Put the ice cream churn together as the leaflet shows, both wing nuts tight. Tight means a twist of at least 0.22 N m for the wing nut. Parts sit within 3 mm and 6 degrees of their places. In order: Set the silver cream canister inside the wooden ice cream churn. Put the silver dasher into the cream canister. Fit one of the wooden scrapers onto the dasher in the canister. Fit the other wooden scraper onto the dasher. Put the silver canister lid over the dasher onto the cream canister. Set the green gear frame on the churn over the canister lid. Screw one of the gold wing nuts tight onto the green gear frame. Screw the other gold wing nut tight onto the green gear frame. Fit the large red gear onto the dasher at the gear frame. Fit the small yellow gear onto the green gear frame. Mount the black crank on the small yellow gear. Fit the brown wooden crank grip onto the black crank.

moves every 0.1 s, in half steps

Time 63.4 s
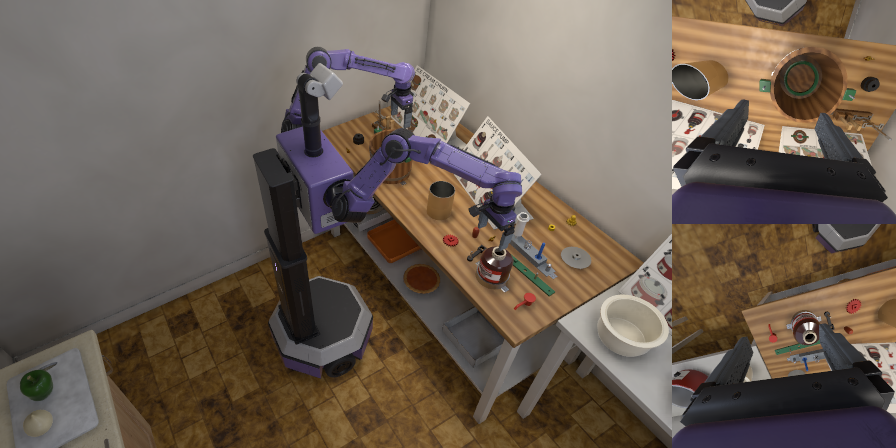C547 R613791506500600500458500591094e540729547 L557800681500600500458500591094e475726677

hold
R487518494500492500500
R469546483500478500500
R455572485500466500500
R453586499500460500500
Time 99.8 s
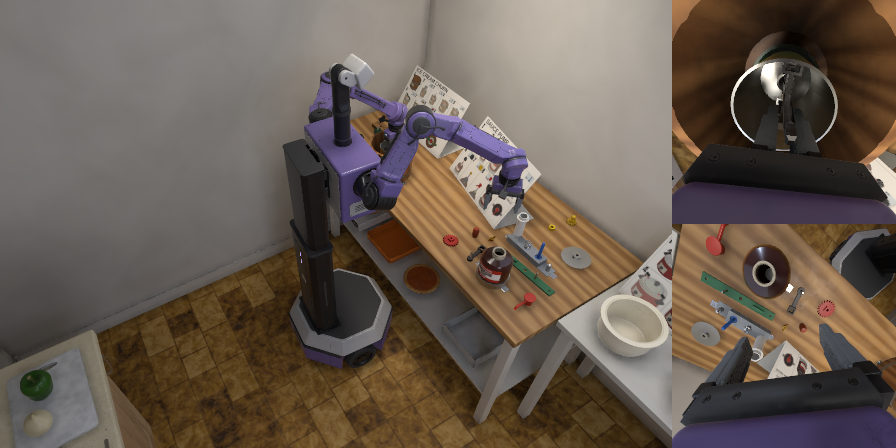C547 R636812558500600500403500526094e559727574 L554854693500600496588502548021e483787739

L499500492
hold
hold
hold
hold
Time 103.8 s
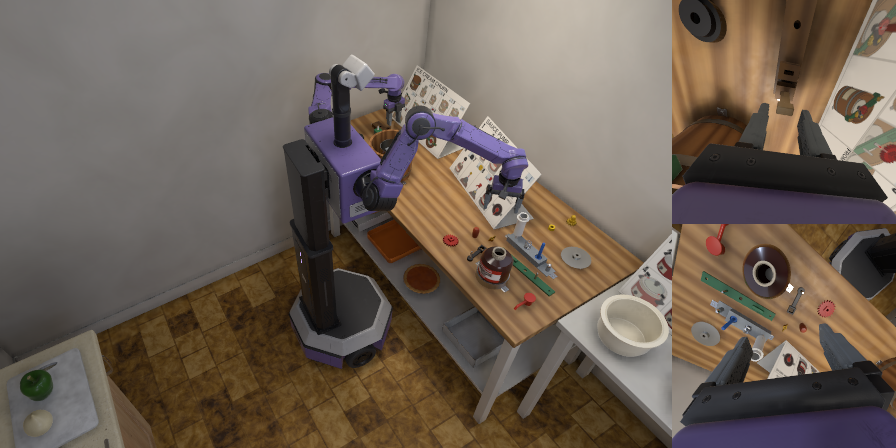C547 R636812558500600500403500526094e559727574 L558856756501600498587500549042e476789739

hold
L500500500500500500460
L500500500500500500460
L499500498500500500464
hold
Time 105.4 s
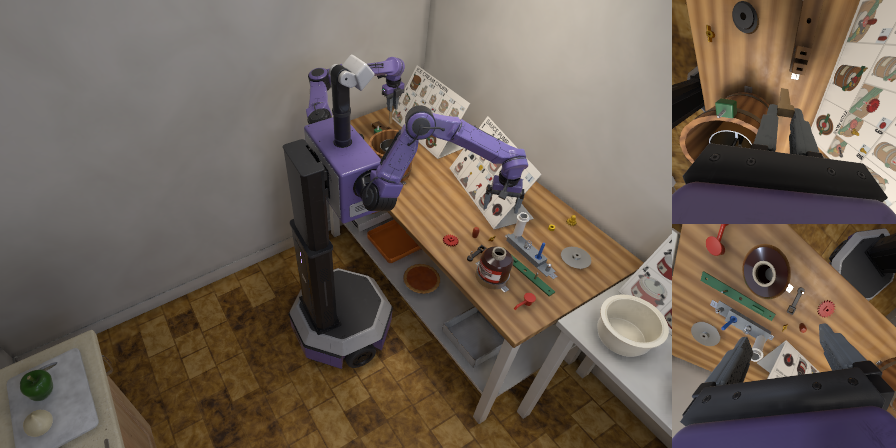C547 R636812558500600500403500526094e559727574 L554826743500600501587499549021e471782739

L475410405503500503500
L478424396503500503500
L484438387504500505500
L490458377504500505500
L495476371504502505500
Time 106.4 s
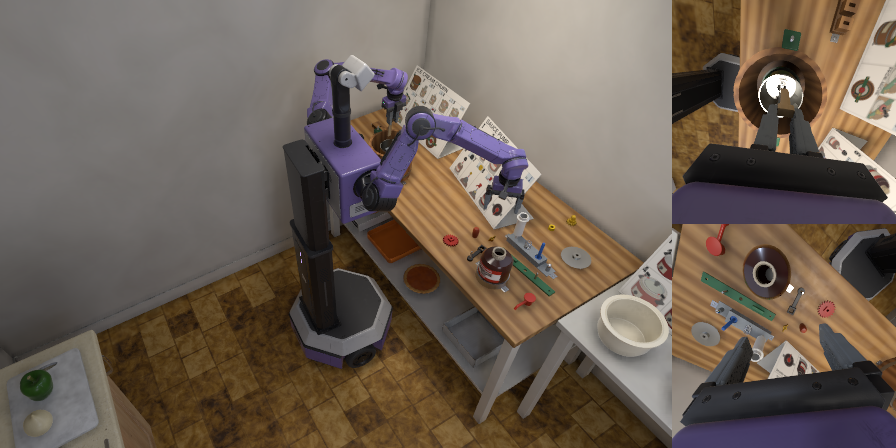C547 R636813558500600500403500526094e559727574 L550817700496600507587500549021e479773737

L496602499
L497568503
L498534501
hold
hold
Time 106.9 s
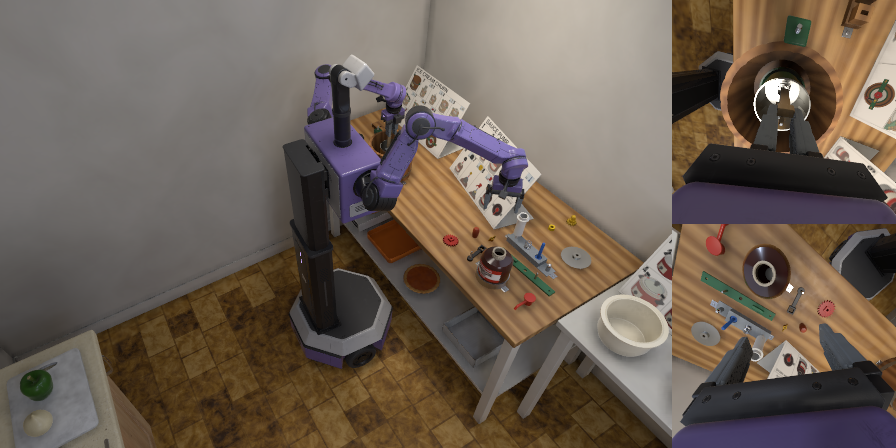C547 R636812558500600500403500526094e559727574 L550831700497600506587500549021e479779738

hold
hold
hold
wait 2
L498508501501502502500
L499516503
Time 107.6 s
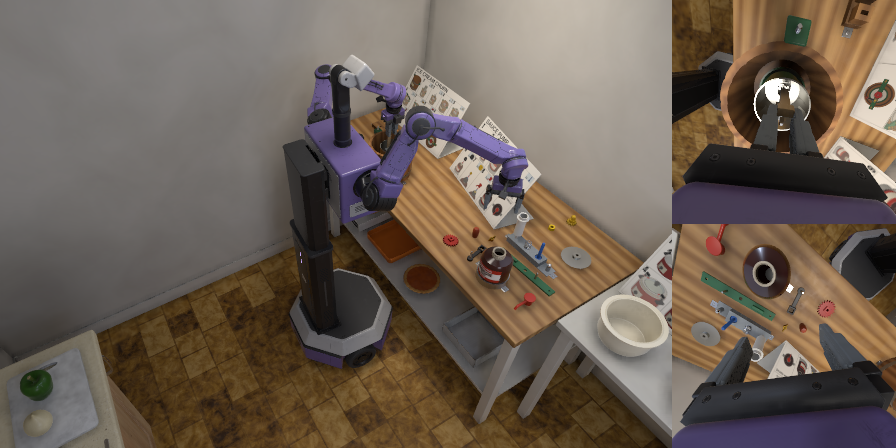C547 R636812558500600500403500526094e559727574 L550831700496600506587500548021e479779738

L499522504
L499520503
L499514503
hold
hold
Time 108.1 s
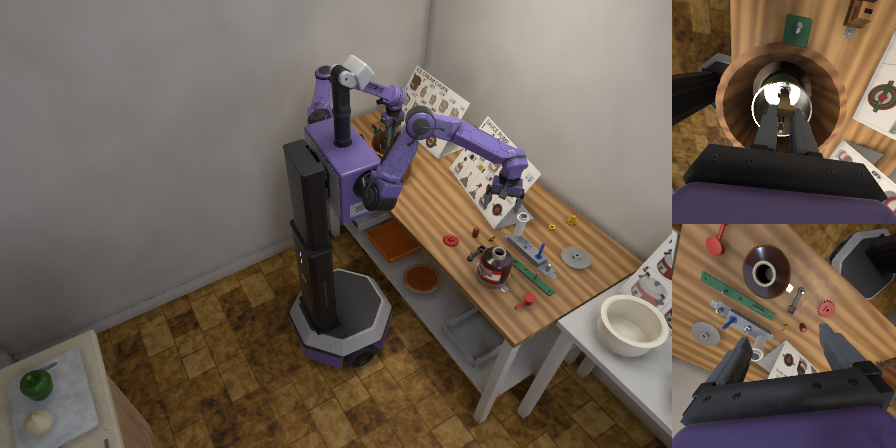C547 R636812558500600500403500526094e559727574 L549835701496600507588501548021e479780739

hold
L500520500
L498540501
L497556503
L497560503
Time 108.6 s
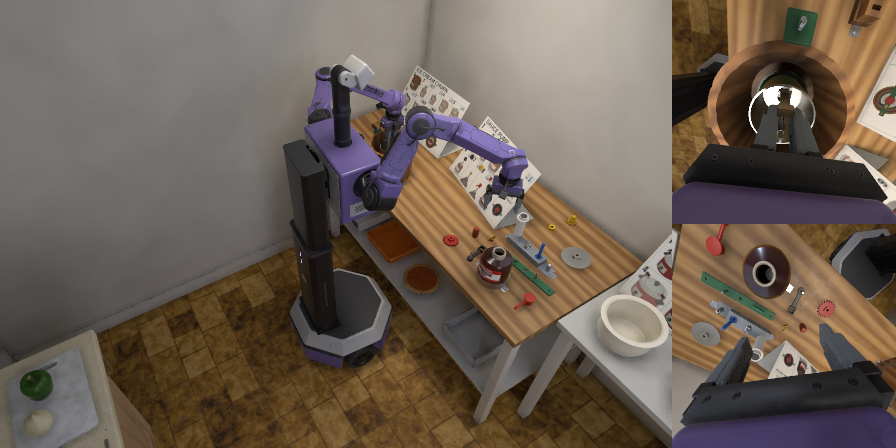C547 R636812558500600500403500526094e559727574 L549841701496600507588501548021e479782739

L497556503
L499550503e499524503
L499542503
L499534503
L499530503
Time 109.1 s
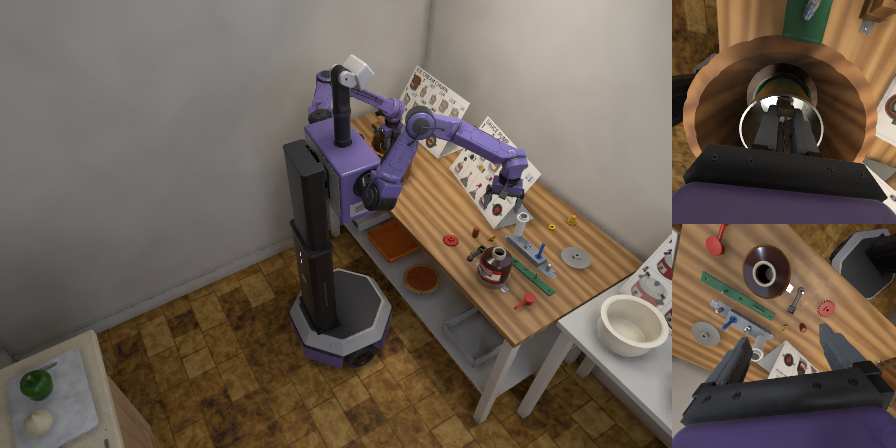C547 R636812558500600500403500526094e559727574 L549851702496600507588501548021e479786739

L498526501
L498518501
hold
L500502500
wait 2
L499502503497498499500
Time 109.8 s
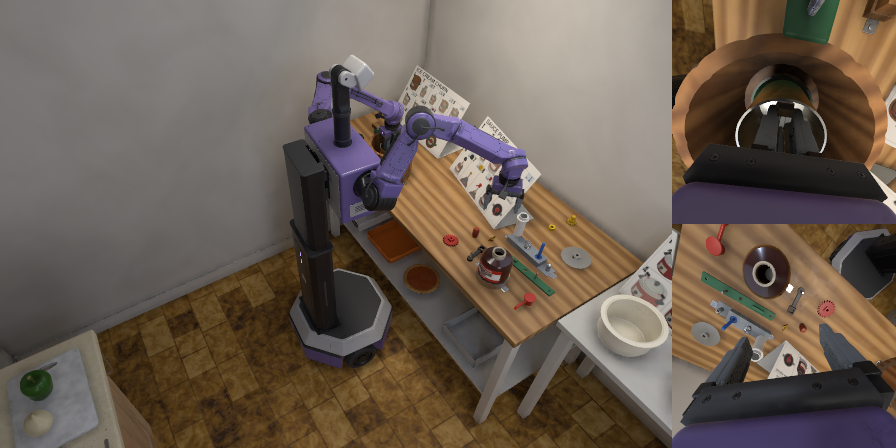C547 R636812558500600500403500526094e559727574 L549854702496600507588500548021e478787739

L497502505494498496500
L494502506490498495500
L494502506490498495500
hold
L499500503
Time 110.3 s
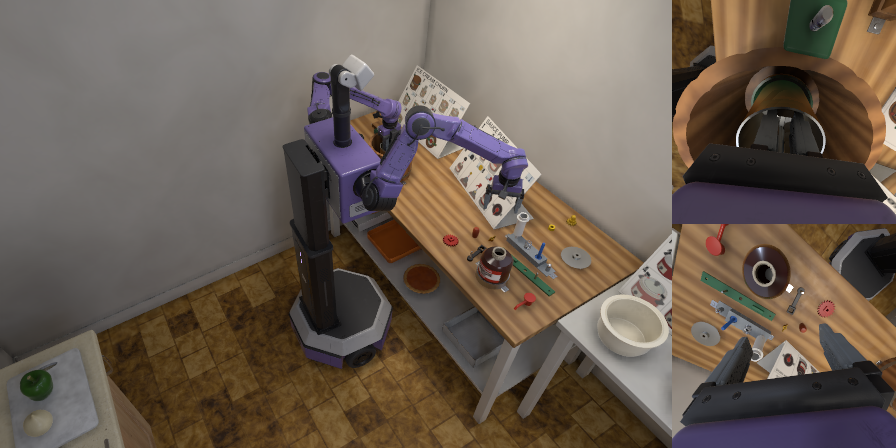C547 R636812558500600500403500526094e559727574 L548854703499600501587500549021e474788739

L500500500499500498500
hold
hold
hold
L498500501500500500510
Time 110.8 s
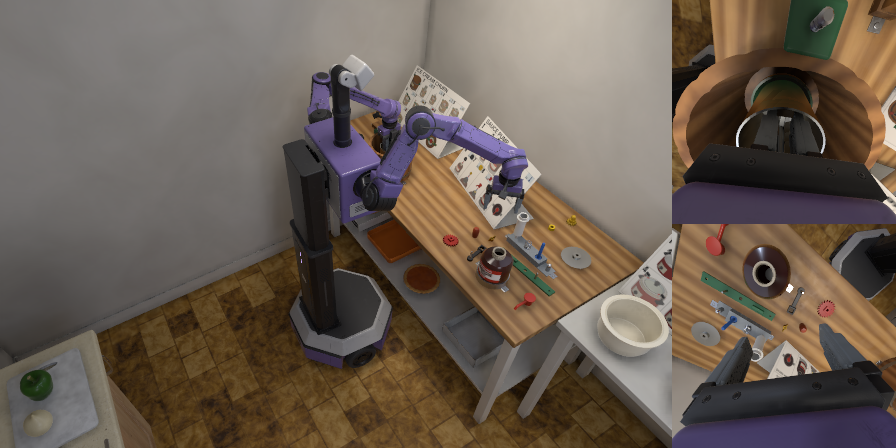C547 R636812558500600500403500526094e559727574 L548854703500600501587500549024e473788739

L500500500500500500504
L500480500
L500444500
L500412500
L500394500
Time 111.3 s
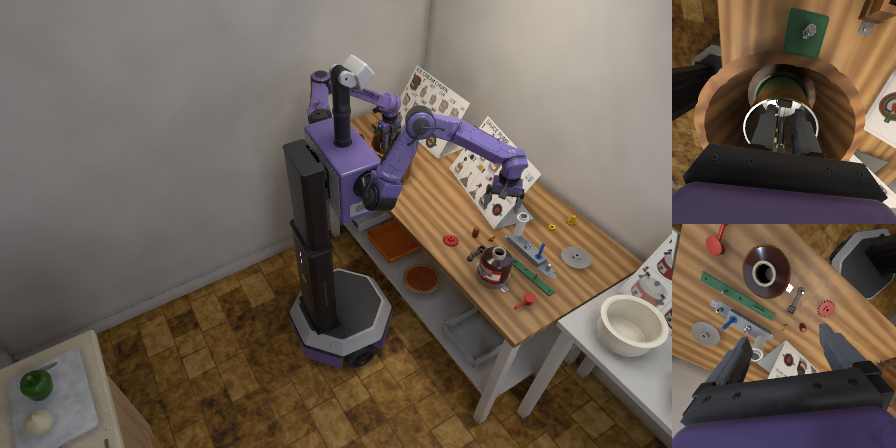C547 R636812558500600500403500526094e559727574 L548845703500600501587499549025e472786739

L500390500
L500388500e503470497
L500406500e506478498
L499442498e506486498
hold
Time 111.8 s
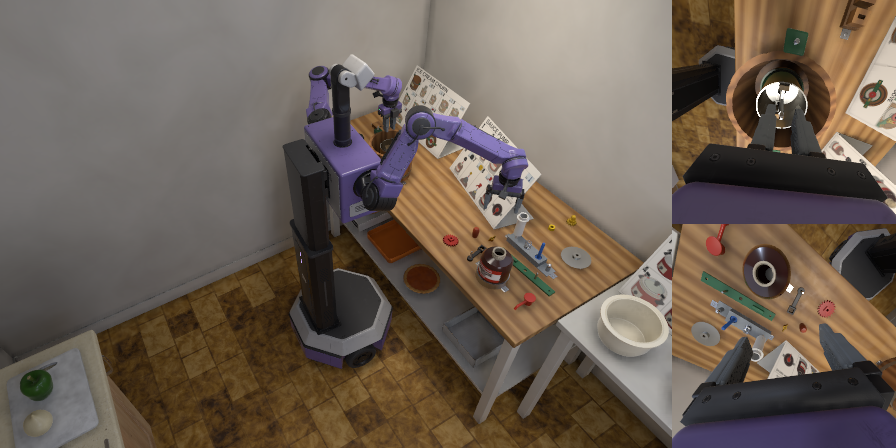C547 R636813558500600500403500526094e559727574 L548826703500600501587499549025e472780739

L500494500
hold
hold
hold
B500500496
B500500490
